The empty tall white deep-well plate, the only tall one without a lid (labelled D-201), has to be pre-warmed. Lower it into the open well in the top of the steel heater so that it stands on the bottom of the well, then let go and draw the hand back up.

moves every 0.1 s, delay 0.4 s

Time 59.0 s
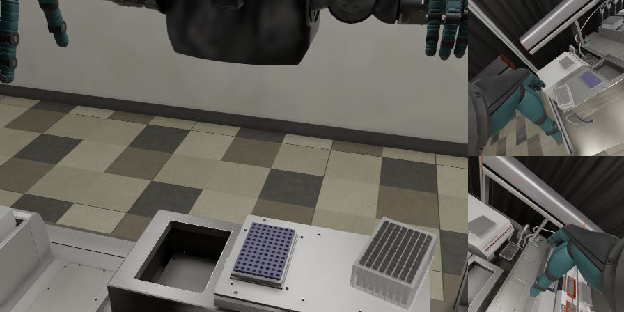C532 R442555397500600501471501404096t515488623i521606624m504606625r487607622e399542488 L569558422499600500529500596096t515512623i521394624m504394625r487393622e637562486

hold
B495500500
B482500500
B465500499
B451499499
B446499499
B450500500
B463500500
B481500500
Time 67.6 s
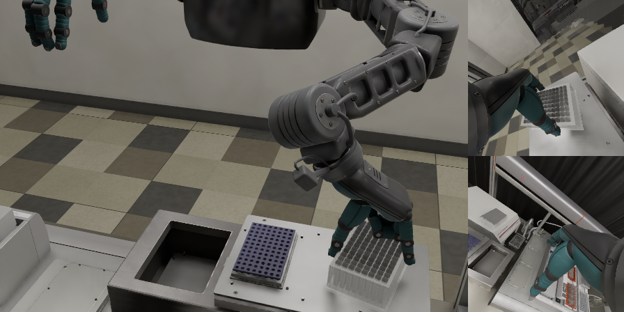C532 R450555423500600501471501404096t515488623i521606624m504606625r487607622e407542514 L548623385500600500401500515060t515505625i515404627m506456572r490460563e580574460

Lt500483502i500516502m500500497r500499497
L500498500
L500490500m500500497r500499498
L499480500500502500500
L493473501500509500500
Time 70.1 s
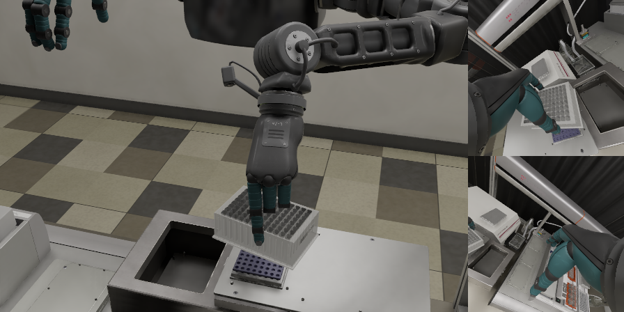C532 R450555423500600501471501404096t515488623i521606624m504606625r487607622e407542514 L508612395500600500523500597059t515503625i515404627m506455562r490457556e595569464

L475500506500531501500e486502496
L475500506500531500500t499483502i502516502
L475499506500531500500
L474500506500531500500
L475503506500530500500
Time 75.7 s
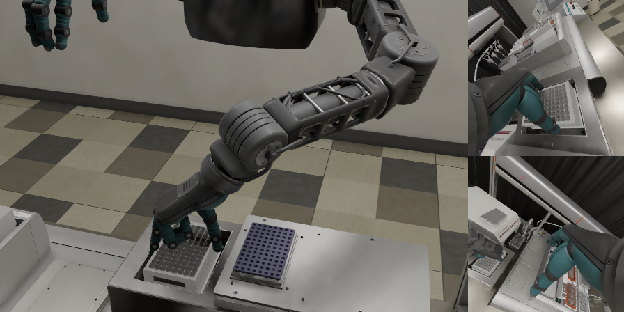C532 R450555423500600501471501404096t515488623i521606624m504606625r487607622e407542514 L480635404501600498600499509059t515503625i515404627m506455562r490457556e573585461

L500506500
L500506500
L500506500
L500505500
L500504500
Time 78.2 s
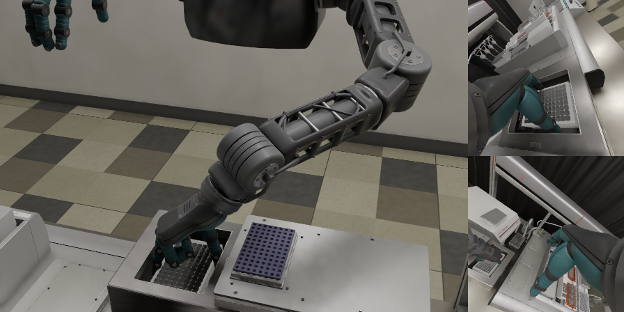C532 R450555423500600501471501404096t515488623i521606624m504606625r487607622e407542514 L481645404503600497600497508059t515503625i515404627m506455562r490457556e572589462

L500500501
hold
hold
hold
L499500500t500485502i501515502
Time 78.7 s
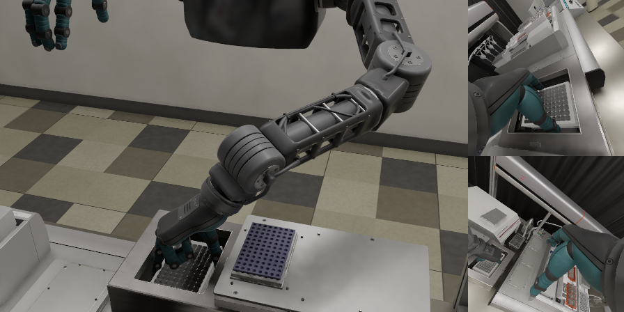C532 R450555423500600501471501404096t515488623i521606624m504606625r487607622e407542514 L481645404503600497600497508059t515503625i515404627m506455562r490457556e572590462

Lt500494501i500507501
L499500501t500501500i500499500
Lt500499500i500499500
Lt500499500
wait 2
Lt500500501i500501500
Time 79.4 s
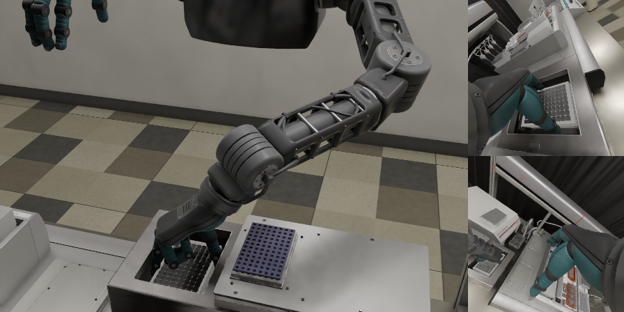C532 R450555423500600501471501404096t515488623i521606624m504606625r487607622e407542514 L480645404503600497600497508061t515506625i515403626m506455562r490457556e571589462

hold
hold
Lt501497501
Lt501496501
hold
Lt501495501
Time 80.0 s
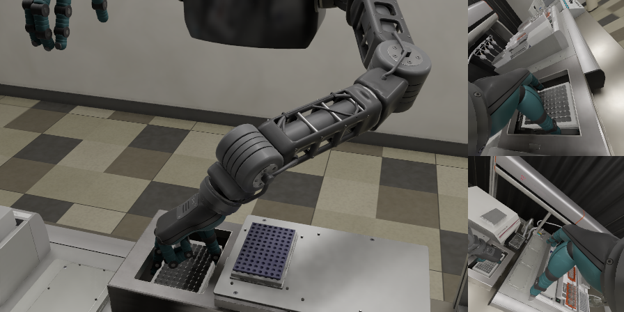C532 R450555423500600501471501404096t515488623i521606624m504606625r487607622e407542514 L480645404503600497600497508063t515508624i515404626m506455562r490457556e571589462

Lt499504499i501502501
Lt499506498i502503501
Lt499507498i503504501
Lt499503499
Li501504501
Lt500501500i499504501
Lt500499500i497504501
Lt500498500i497504500
Lt499496501i496502500
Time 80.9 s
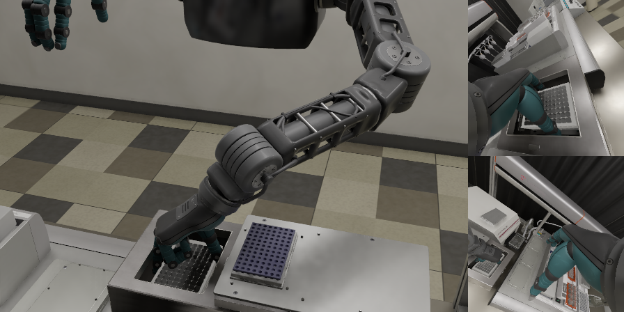C532 R450555423500600501471501404096t515488623i521606624m504606625r487607622e407542514 L480645404503600497600497508065t514511623i518407627m506455562r490457556e571589462

Lt499495501i497501499
Lt497497500i498498499
Lt496497500i500497499
Li501496499
Lt497497501i503494499
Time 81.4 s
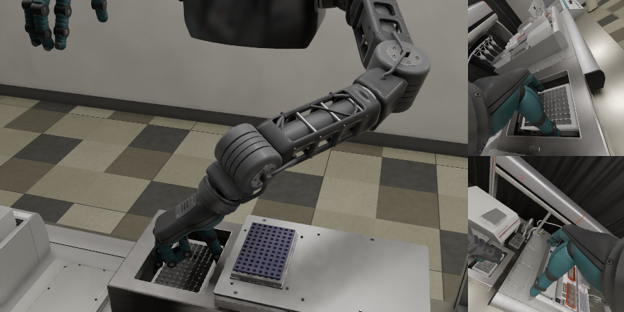C532 R450555423500600501471501404096t515488623i521606624m504606625r487607622e407542514 L480645404503600497600497508063t513510623i515408627m506455562r490457556e571589462

Lt495497501i503498500
Li503501500
Lt498497500i501503501
Lt500502499i498504500
Lt502505499i497504501
Lt503501501i496504501
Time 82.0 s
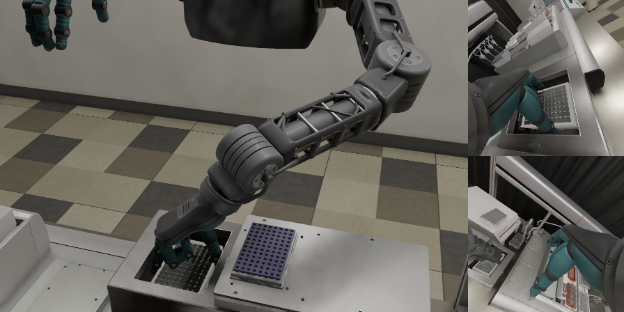C532 R450555423500600501471501404096t515488623i521606624m504606625r487607622e407542514 L480645404503600497600497508062t508506624i517404627m506455562r490457556e571589462

Lt504498501i497504500
Lt504498501
Li499504501
L502501499i501503501
Lt503498501i502501501
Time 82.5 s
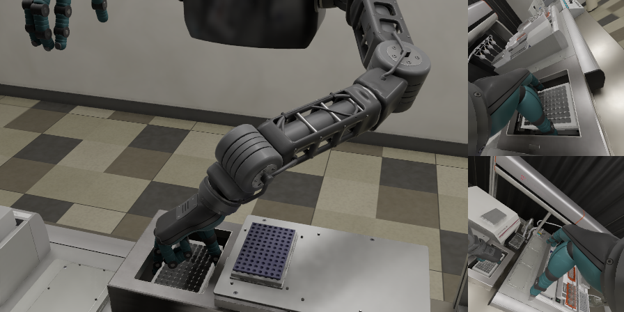C532 R450555423500600501471501404096t515488623i521606624m504606625r487607622e407542514 L480645404503600497600497508062t508508624i515407627m506455562r490457556e571589462

Lt503498501i503503501
Lt503498501i503504501
Lt503500500
hold
hold
hold
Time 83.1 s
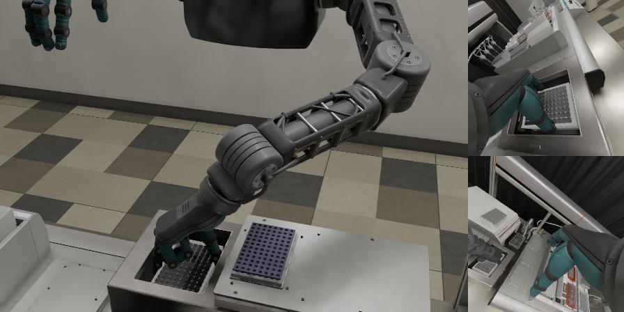C532 R450555423500600501471501404096t515488623i521606624m504606625r487607622e407542514 L480645404503600497600497508062t511508624i518407627m506455562r490457556e571589462

hold
hold
Lt500501500i498499500
Li499500500
Li500499500
Li501500500
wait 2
Lt500503499i501498500
hold
Lt500504499i500497500
Li500499500
Li500501500
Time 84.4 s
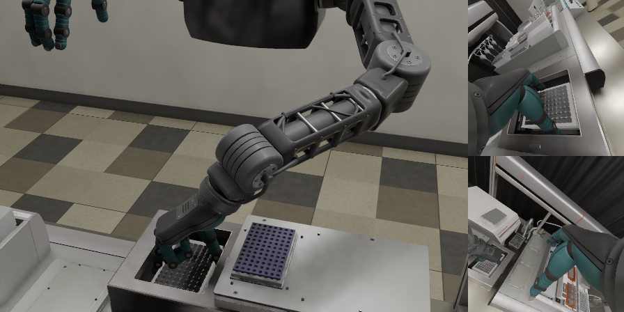C532 R450555423500600501471501404096t515488623i521606624m504606625r487607622e407542514 L480645404503600497600497508063t513509624i519406627m506455562r490457556e571589462

Lt500504498
Lt500505498
hold
Lt500507498
Lt500507498
Lt500508497i500498499
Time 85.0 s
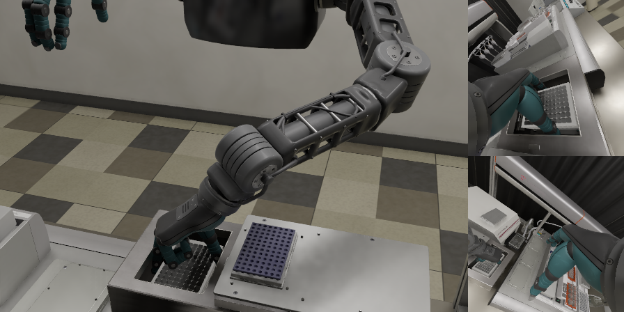C532 R450555423500600501471501404096t515488623i521606624m504606625r487607622e407542514 L480645404503600497600497508063t513509624i519406627m506455562r490457556e571589462

Li500497499
Lt499508497
Lt499508497
Lt498508497
Li500497499
Li500498500
Lt498508497i500499500
Li501500500
Lt498507497i500502500
Lt498507498i501502500
Lt498506498i501503500
Li501503500
Lt498504498i500504500
Li500505501
Lt498504498i500506501
Lt498504499i501508501
Lt498503499
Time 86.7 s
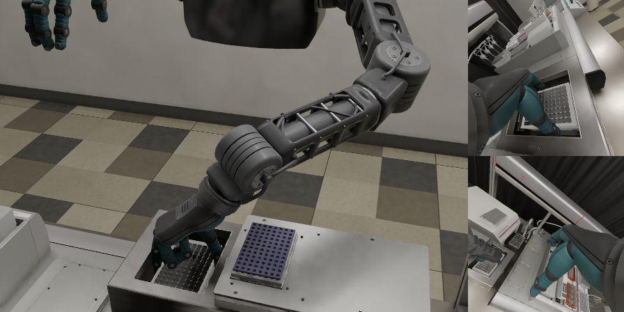C532 R450555423500600501471501404096t515488623i521606624m504606625r487607622e407542514 L480645404503600497600497509059t514507623i519410627m506455562r490457556e571590462

Lt499501500i501509501
Lt499499500
hold
hold
Li499508500
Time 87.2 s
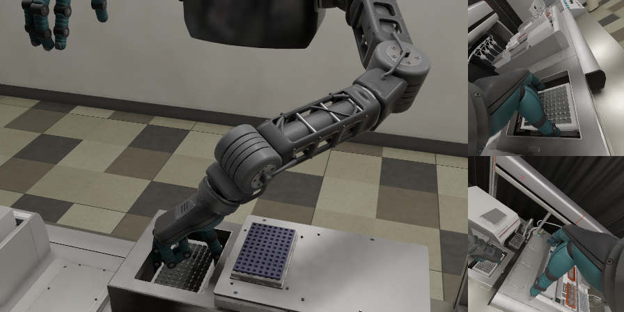C532 R449555423500600501471501404096t515488623i521606624m504606625r487607622e407542514 L480645404503600497600497509060t514508623i520411628m506455562r490457556e571590462

hold
hold
hold
hold
hold
Li499508501
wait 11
Lt500499500
hold
hold
hold
Lt501499500
hold
Lt501500500
hold
Lt501500500
Li500508501
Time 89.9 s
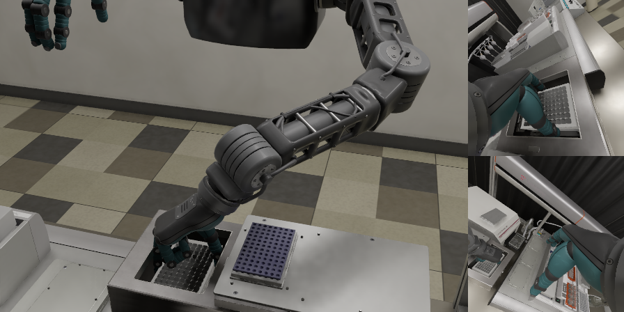C532 R449555423500600501471501404096t515488623i521606624m504606625r487607622e407542514 L480645404503600497600497508060t514508623i519411628m506455562r490457556e571590462

Lt502500500
hold
Li500508500
hold
Lt502499500i500506500
hold
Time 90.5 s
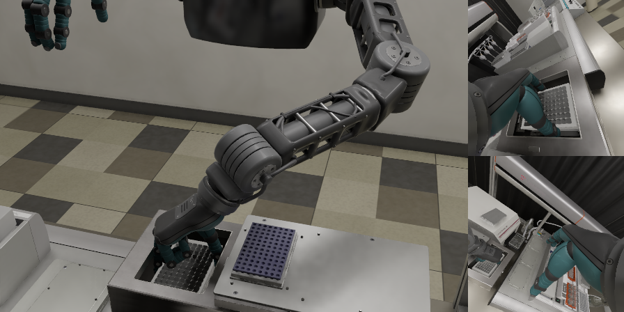C532 R449555423500600501471501404096t515488623i521606624m504606625r487607622e407542514 L480645404503600497600497508060t514508623i519411628m506455562r490457556e571590462

Li499507501
Lt502500500
Li499508501
hold
hold
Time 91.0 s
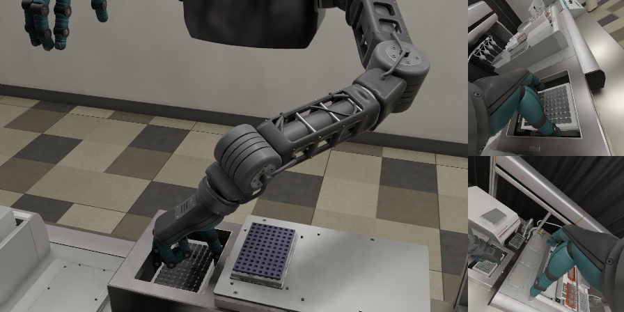C532 R449555423500600501471501404096t515488623i521606624m504606625r487607622e407542514 L480645404503600497600497508059t515508623i520411628m506455562r490457556e571589462

Li499508500
hold
Li499507500
hold
Li499508501
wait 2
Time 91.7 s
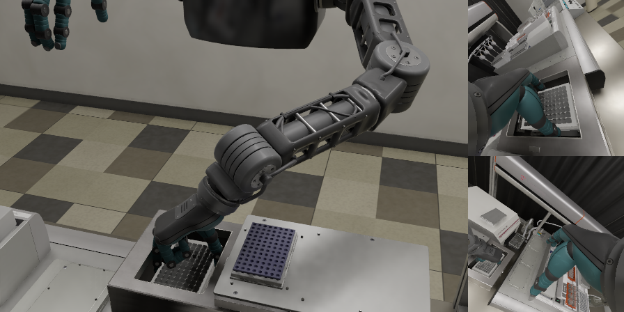C532 R449555423500600501471501404096t515488623i521606624m504606625r487607622e407542514 L480645404503600497600497508060t515508623i519411628m506455562r490457556e571590462

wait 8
Li500508501
hold
Li500508500
Li500508500
Li500506500
hold
L501500500500500500500i499507501
hold
Li499508501
hold
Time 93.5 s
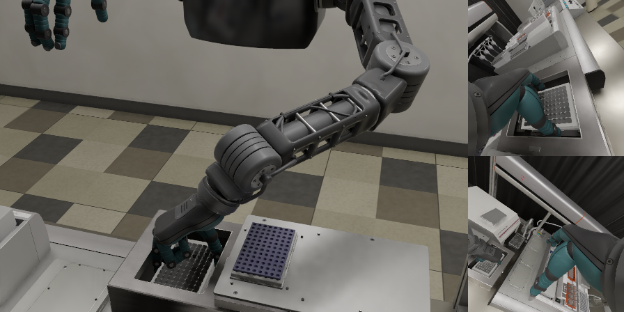C532 R449555423500600501471501404096t515488623i521606624m504606625r487607622e407542514 L480645404503600497600497508059t515508623i520411628m506455562r490457556e571589462

L501500500500500500500
hold
Lt502499500
Li500506500
Lt502497500i500508500
L502500500500496499500t502500500i500504500
L504500499501492499500
L504500499501489500500i499504500
L504500499500489500500
L503500499500490500500i498506500
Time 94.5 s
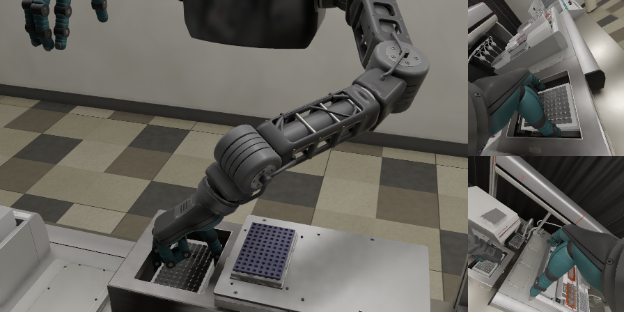C532 R450555423500600501471501404096t515488623i521606624m504606625r487607622e407542514 L479645404503600497600498507059t515508623i519412628m506455562r490457556e571590462

L502500498500491500500i498508501
L502500497500493500500i497509501
Li497510501
hold
Li496510500
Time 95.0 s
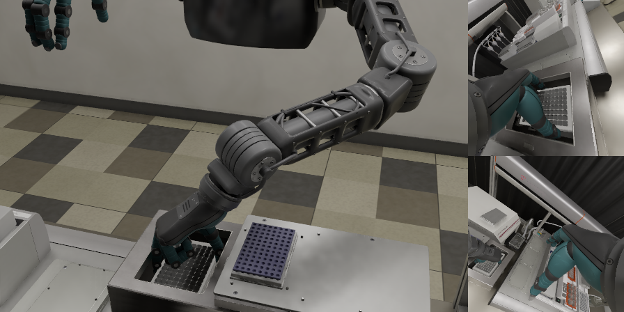C532 R450555423500600501471501404096t515488623i521606624m504606625r487607622e407542514 L480645405503600499597497522062t514510622i521409627m506455562r490457556e574589462

hold
hold
Li495510501
hold
hold
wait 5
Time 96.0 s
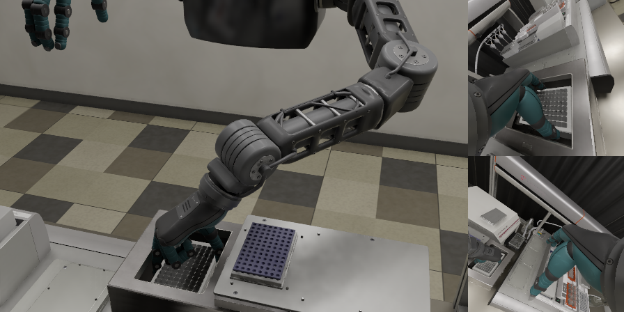C532 R450555423500600501471501404096t515488623i521606624m504606625r487607622e407542514 L480645405503600499597498525063t512510622i519408628m506455562r490457556e574589462

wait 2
Lt504502501i496483495m500501511r500503510
Li495481494
Lt504501501i496481493
Lt501500500i498494497m500500504r500500503
Lt499500500i500499500
Li501500500m500500501
Li501501500
Li501500500
hold
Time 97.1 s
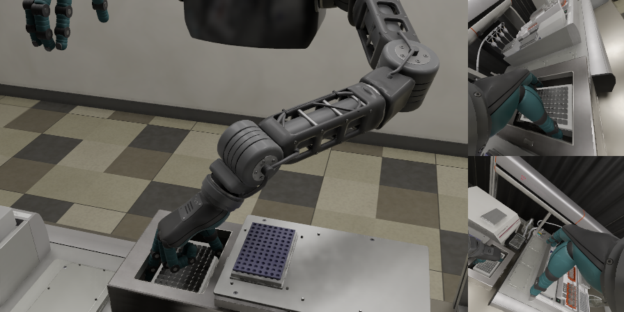C532 R450555423501600501471501404096t515488623i521606624m504606625r487607622e407542514 L481645404503600499596497527074t516513623i514391622m506456573r490460565e575589462

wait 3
Li502498499
hold
hold
L499500501i501497499
Li501499500
Li501500500
Li501502501
Li501503501
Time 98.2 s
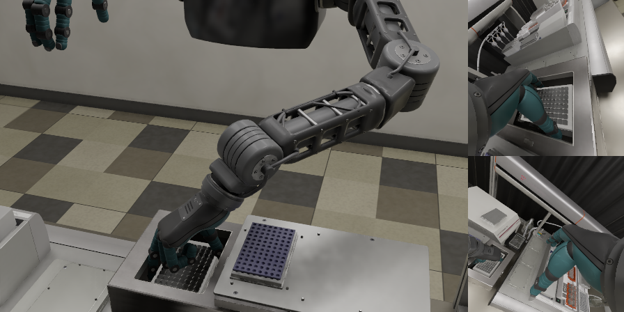C532 R450555423501600501471501404096t515488623i521606624m504606625r487607622e407542514 L481645404503600498596497527071t515513623i515396624m506457575r490460566e575589462

Li501503501
Li501503501
Li500503501
Lt500499500i500503501
Li500503501
Li500503501
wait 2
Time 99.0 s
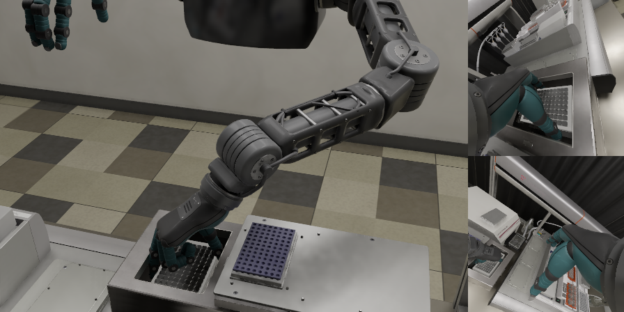C532 R450555423500600501471501404096t515488623i521606624m504606625r487607622e407542514 L480645404503600498596497527069t515513623i516401625m506457575r490460566e575589462

Li499503500
Lt501499500
Li499502500
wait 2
Li499503501
Lt501499500i499504501
Lt501498500
Lt501498500
Lt501496501
hold
Li499504500
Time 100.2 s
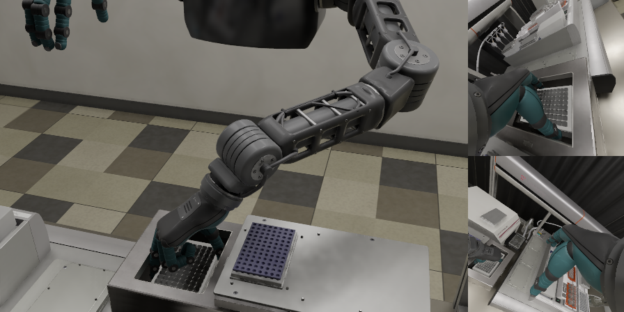C532 R450555423500600501471501404096t515488623i521606624m504606625r487607622e407542514 L480645404503600498596497527067t515511622i516402626m506457575r490460566e575589462

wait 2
Li498505501
Lt500499500i498506502
Li499507502
Lt501499500i499508502
hold
Li499507501
Lt501498501i499506501
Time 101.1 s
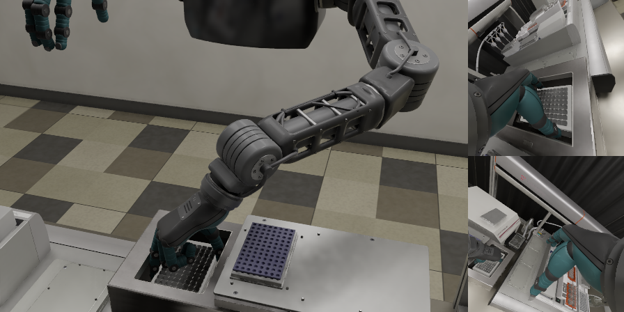C532 R450555423500600501471501404096t515488623i521606624m504606625r487607622e407542514 L480645404503600499596497527066t515509623i515401625m506457575r490460566e575589462

Lt501498500
Li499505501
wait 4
Li499505501
hold
hold
Li500504501
hold
hold
hold
Li499504500
Lt500503501i500493498
Li500492497
Lt500502500i500491497
Li500499499
hold
hold
hold
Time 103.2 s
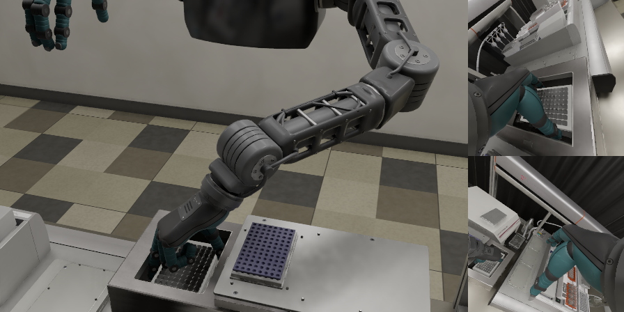C532 R450555423500600501471501404096t515488623i521606624m504606625r487607622e407542514 L481645404503600498596497527071t515512623i516395624m506457575r490460566e575589462

hold
Li500496498
Li499495498
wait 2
L501498500500498499500i500498499
L502497499500496499500i501499500
L501494499500494500500
L501493499500493500500
L500490500500492500500
L500490500500491500500
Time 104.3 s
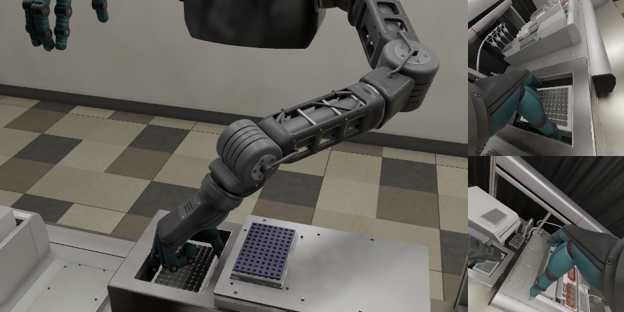C532 R450555423500600501471501404096t515488623i521606624m504606625r487607622e407542514 L481645404504600498596497528072t515512623i515395624m506457575r490460566e575589462

L499487501500492500500t499501500i499500500
L498481500500494500500i499501500
L500480500
L501474500500498500500e502485497
L500464501
